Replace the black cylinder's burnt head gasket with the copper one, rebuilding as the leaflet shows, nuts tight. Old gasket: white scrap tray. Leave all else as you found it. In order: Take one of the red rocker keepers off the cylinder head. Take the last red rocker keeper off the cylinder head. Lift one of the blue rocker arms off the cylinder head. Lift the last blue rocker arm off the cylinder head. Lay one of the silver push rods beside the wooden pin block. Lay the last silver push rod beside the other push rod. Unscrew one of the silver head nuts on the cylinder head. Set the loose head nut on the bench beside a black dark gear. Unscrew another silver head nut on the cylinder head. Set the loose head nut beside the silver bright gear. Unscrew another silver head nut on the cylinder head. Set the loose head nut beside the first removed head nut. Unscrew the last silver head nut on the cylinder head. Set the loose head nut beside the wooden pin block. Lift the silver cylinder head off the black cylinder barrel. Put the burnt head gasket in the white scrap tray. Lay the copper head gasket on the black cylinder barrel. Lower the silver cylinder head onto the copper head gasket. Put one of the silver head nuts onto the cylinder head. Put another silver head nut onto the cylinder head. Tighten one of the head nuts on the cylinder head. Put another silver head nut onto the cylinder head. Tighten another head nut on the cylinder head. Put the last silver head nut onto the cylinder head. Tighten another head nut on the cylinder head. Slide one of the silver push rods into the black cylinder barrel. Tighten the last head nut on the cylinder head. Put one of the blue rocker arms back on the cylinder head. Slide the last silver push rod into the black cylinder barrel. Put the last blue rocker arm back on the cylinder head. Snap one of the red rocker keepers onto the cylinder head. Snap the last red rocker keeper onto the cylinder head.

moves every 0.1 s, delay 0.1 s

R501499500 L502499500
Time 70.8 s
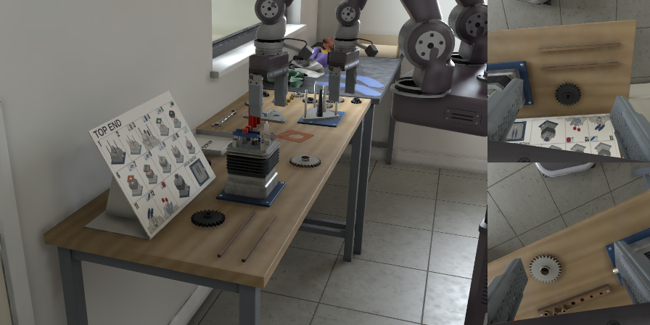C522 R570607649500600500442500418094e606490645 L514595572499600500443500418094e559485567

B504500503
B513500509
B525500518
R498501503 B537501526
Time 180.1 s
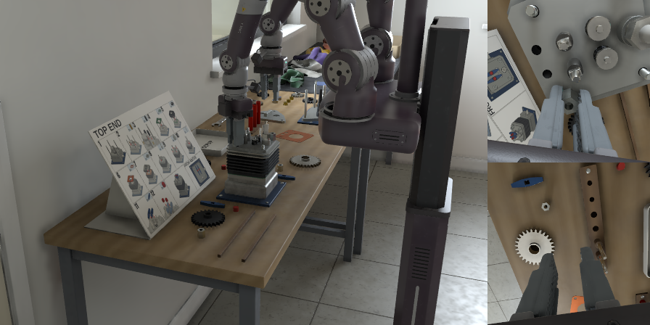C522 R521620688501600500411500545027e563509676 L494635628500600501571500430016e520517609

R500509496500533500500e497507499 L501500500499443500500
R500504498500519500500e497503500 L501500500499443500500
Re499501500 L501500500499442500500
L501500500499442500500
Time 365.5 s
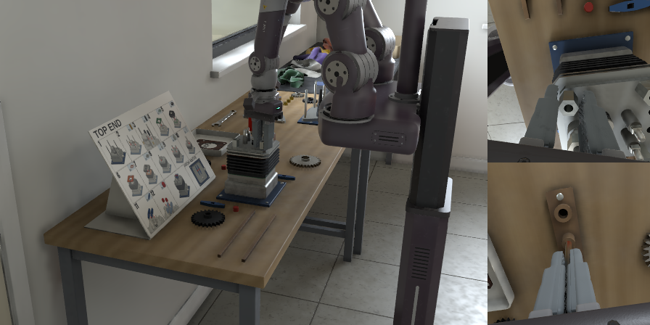C522 R518656720501600500594500465006e544536701 L513636621500600500415500552025e529512607

L501499499500444500500
L501499499499443500500
L501499499499443500500
L501500499500444501500
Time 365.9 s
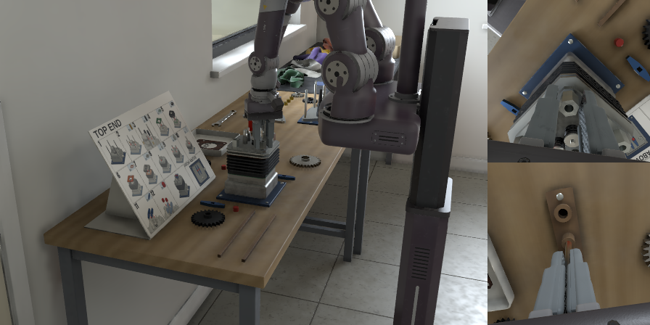C522 R518656720501600500594500465006e544536701 L513635621500600500405500470025e529512607

L500500499500444501500
L501499499500443500500
L501499499500443500500
L501499499500443500500
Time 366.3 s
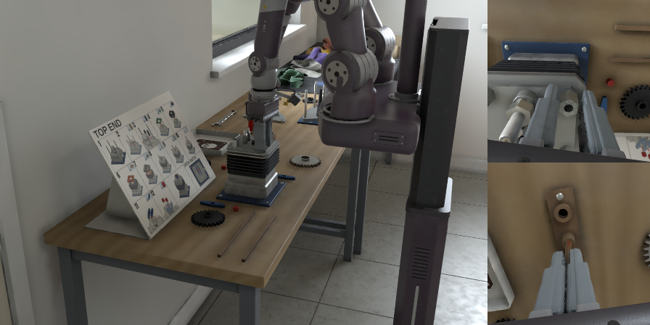C522 R518656720501600500594500465006e544536701 L513635621500600500461500408025e529512607

L501499500500443500500
L501500500500444501500
L501500499499444501500
L501499499500443500500
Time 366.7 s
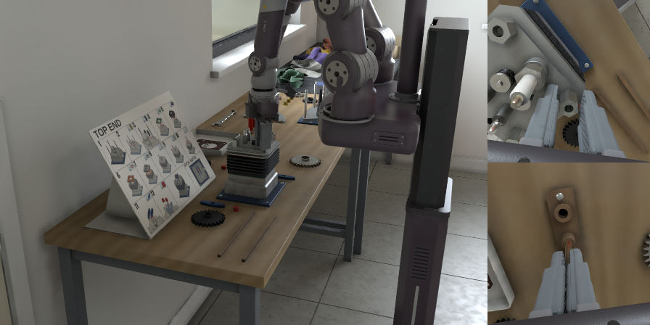C522 R518656720501600500594500465006e544536701 L513636621500600500544500410025e529512607

L500499499500443500500
L500499499500444500500
L501499499500448501488
L501499499500471501500
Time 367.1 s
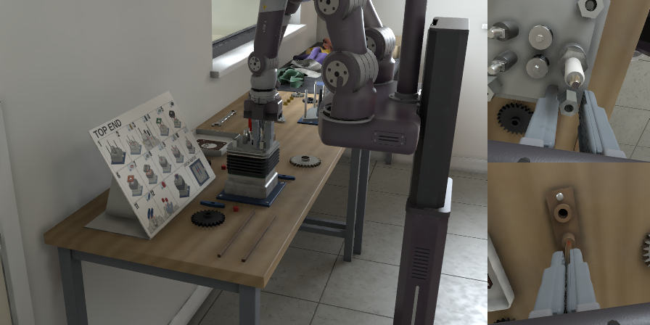C522 R518656720501600500594500465006e544536701 L513635621500600500597500475025e529512607

L501500499500500500500
L501500499500527500500
L501500499500547500496
L501500499500555499500
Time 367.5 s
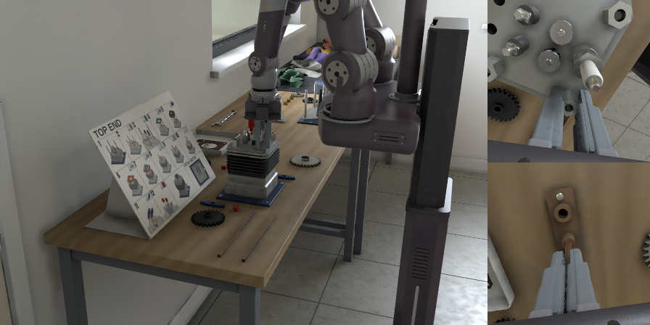C522 R518656720500600500594500465006e544536701 L513635621500600500599500483017e529512607

L501500499500556499500
L501499499500557499500
L501499499500557499500
L501499499500556499500
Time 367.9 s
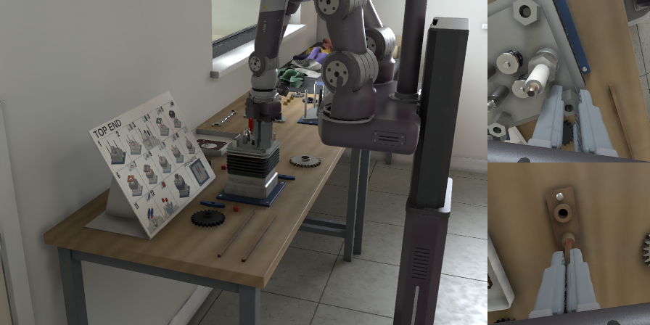C522 R518656720501600500594500465006e544536701 L513635621500600500552500415017e529512607

L501499499500556499500
L501499499500556499500
L501499499500556499500
L501499499500557499500
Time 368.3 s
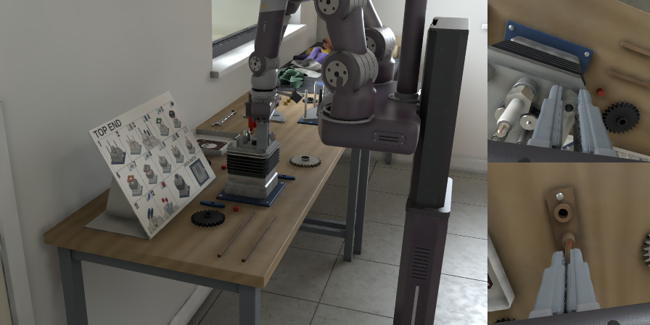C522 R518656720501600500594500465006e544536701 L513635621500600500470500405017e529512607

L501499499500557499500
L501499499500556499500
L501499499500556500500
L501499499500557500500
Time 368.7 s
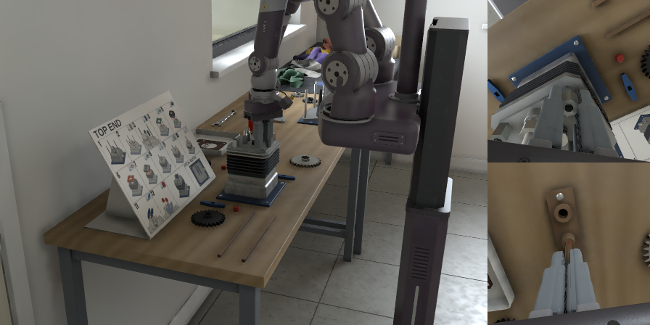C522 R518656720501600500594500465006e544536701 L513636621500600500408500461017e529512607

L501499499500557499500
L501499499501556499500
L501499499501556499500
L501499499500556499500
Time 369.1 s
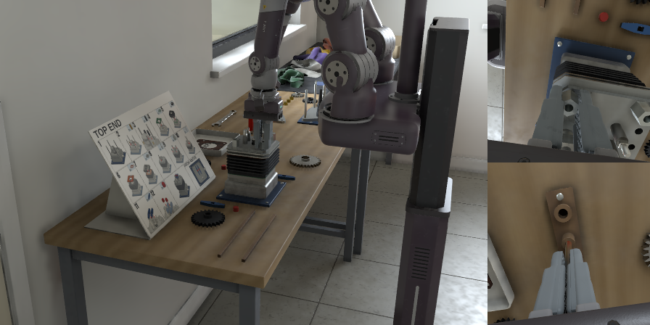C522 R518656720501600500594500465006e544536701 L513636621500600500410500544017e529512607

L501499499500556500500
L501499499501557499500
L501499499500557499500
L501499499500556500500
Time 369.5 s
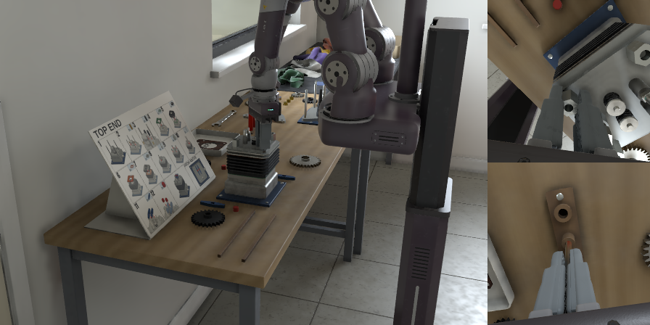C522 R518656720501600500594500465006e544536701 L513636621500600500475500597017e529512607

L501499499500552500500
L501499499500533500500
hold
hold
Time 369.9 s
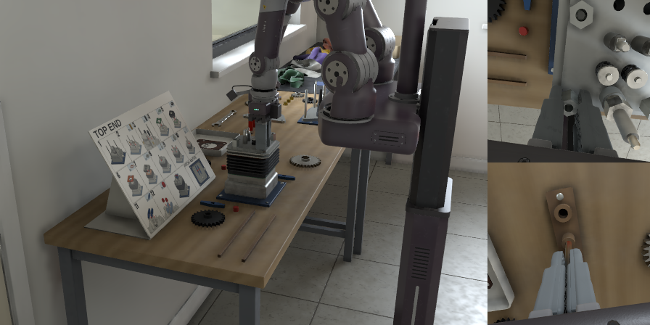C522 R518656720501600500594500465006e544536701 L513636621500600500543500590017e529512607

L501499499500500499500
hold
L501499499500500500500
hold
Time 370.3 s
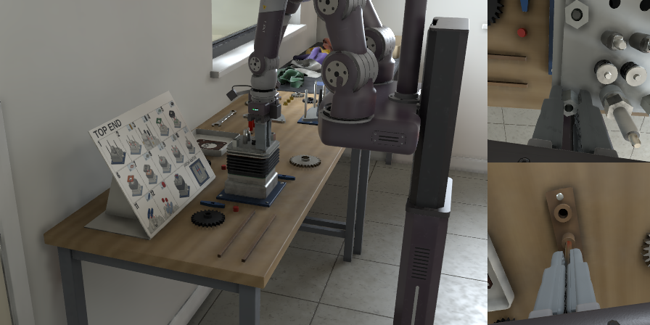C522 R518656720501600500594500465006e544536701 L513636621500600500545500589017e529512607

hold
hold
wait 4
R501490499 L501498498500496500510
R501480499 L501498498500489500508
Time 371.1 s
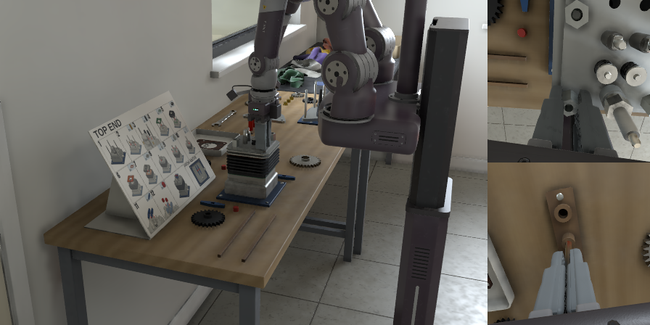C522 R518656720501600500594500465006e544536701 L513636621500600500545500589017e529512607

R500471499 L501499499500471500500
R500464497 L501500499500453500500
R498457493 L500499499500445501500
R497452487 L500499499499444501500
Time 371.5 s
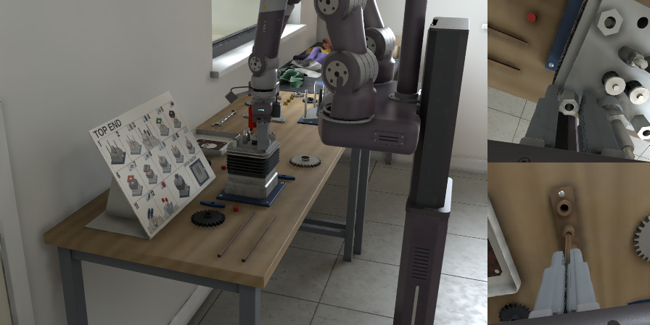C522 R518644720500600500594500465006e548527698 L513636621500600500504500600025e529512607

R495451481 L501499499499443500500
R493453476499500500500 L501500499500443500500
R491456472 L500500499500443501500
R490459470 L500499499500444501500
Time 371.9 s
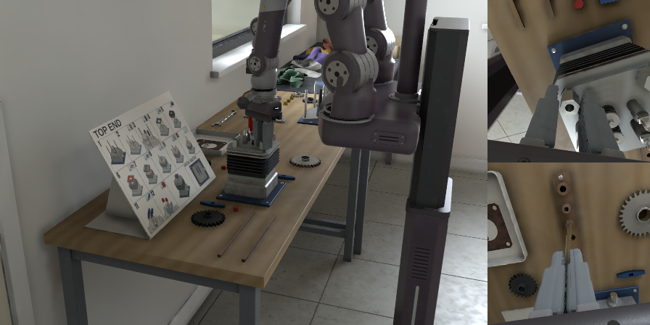C522 R515623713500600501594500465006e556514689 L513635621500600500427500568025e529512607

R492465473 L501499499500444500500
R494473479 L501499499500443500500
R496485488 L501499500500443500500
L501499500500443500500
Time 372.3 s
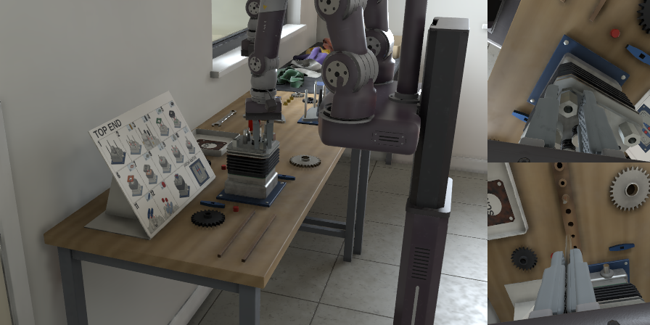C522 R511609702500600500594500465006e561508681 L513635620500600500401500489025e529512606

L501499500499444500500
L501500500499444500500
L501500500500443501500
L501499499500443501500
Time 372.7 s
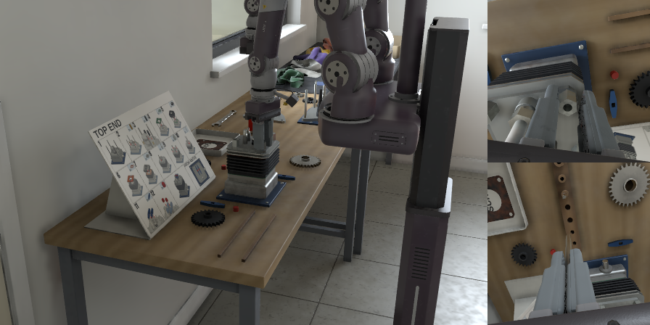C522 R511608701500600500594500465006e561507680 L513635621500600500443500418025e529512607

L501499499500444500500
L501499499500444500500
L501499499500443500500
L501499500500443501500
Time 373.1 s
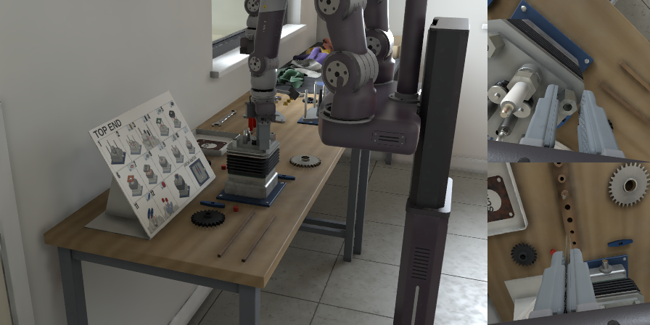C522 R511607701500600500594500465006e561507680 L513635621500600500526500403025e529512606

L501500500499444501500
L501500499500444500500
L501499499500443500500
L501499499500448500488
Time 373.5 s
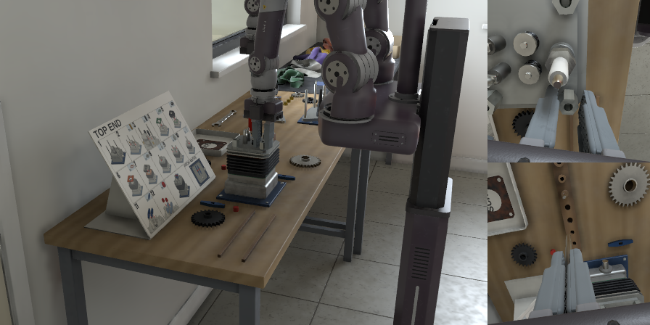C522 R511608701500600500594500465006e561507680 L513636621500600500590500456025e529512607

L501499500500471501500
L501499500500499501500
L501499500500527500500
L501499500500548500500
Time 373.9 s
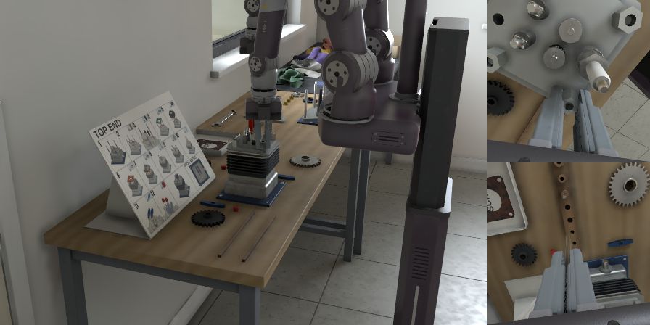C522 R511608701500600500594500465006e561507680 L513635621500600500600500499017e529512606

L501499500500556500500
L501499500500557499500
L502499499500556499500
L502499499500556499500
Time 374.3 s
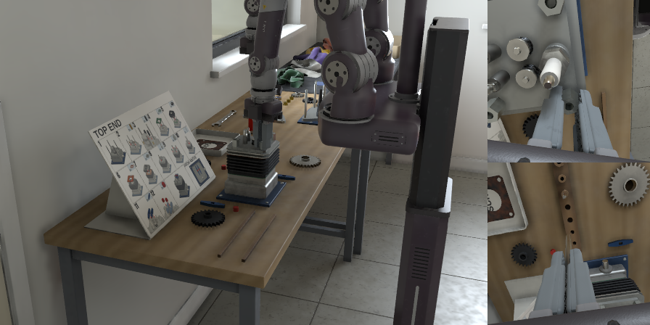C522 R511608701500600500594500465006e561507680 L513635621500600500570500429017e529512607

L502499499500557499500
L502499499500557499500
L502499499500556499500
L502499498500556499500
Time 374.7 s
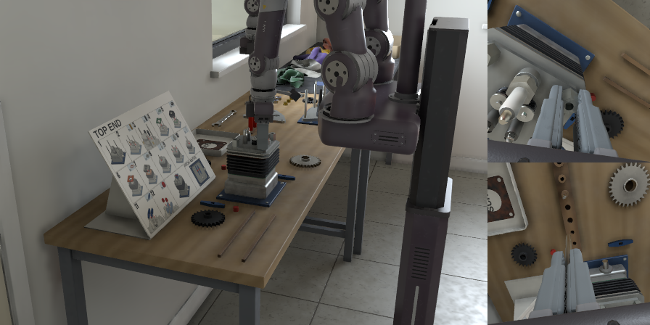C522 R511608701500600500594500465006e561507680 L513636621499600500491500400017e529512607

L502499498500556499500
L502499498500557499500
L502499497500557499500
L502499497500556499500
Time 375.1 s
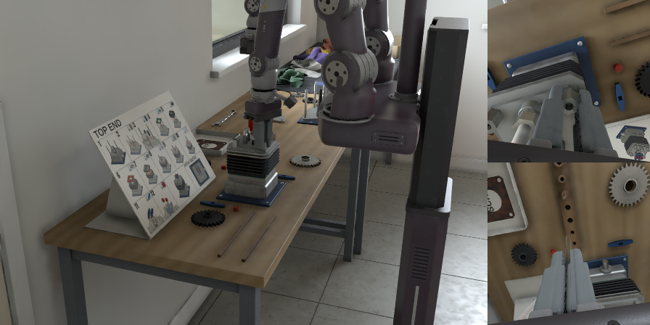C522 R511608701500600500594500465006e561507680 L513636621499600501419500442017e529512607

L501499497499556499500
L501499497499557499500
L501499497500557500500
L501499497500556500500
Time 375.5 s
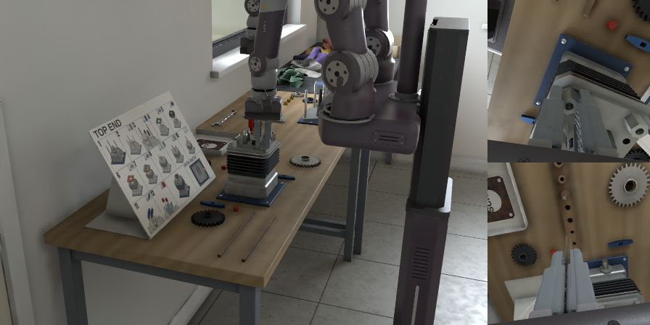C522 R511608701500600500594500465006e561507680 L513636621500600500403500524017e529512607

L500499497500556499500
L500499497500557499500
L500499497500557500500
L500498498500556500500
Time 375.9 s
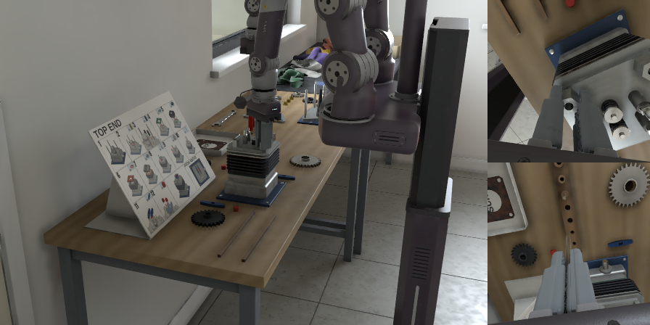C522 R511608701500600500594500465006e561507680 L513636621500600500455500589017e529512607

L500498498500556500500
L500498498501553499500
L500498499500533499500
L500498499500511500500
